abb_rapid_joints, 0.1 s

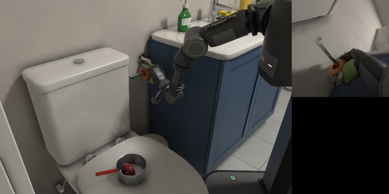R joints 69 15 -13 60 47 91 2, 477 -482 168, 53 -79 -31, 22 -22 95, 67, tips 16 8 113, 26 91 112, 7 90 114, -12 46 63, -26 44 58. Torso joints 605. Camera 434 637 674, 4 -86 -50, -100 -4 -1
MoveAbsJ [69.3,14.9,-12.5,60.3,46.6,90.8,2.1], vmax, fine, tool0;
g_MoveTo 66.6;
Set_thumb [15.8,8.0,113.4];
Set_index [25.8,91.1,112.3];
Set_middle [6.7,90.4,114.5];
Set_ring [-12.2,45.9,63.2];
Set_little [-25.8,44.2,58.1];
Set_torso [605.4];

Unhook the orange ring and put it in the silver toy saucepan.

g_MoveTo 48.5;
Set_thumb [17.8,24.0,112.4];
Set_index [24.8,86.1,113.3];
Set_middle [6.7,84.4,114.5];
Set_ring [-12.2,45.9,61.3];
Set_little [-25.8,44.2,56.2];
